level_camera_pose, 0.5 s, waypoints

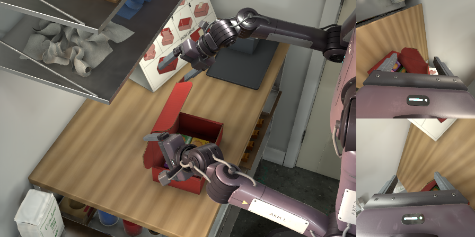R -12 1113 1159, -69 72 -1, 70 67 23, 100. L -59 1101 823, -59 62 52, -38 -78 51, 99. Base. Camera 2135, 0 76 66, 100 0 0
R497778540431572499570567523100 L485775456441562552462422551099 B500500500

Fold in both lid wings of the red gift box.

L469778462448572546462432563099
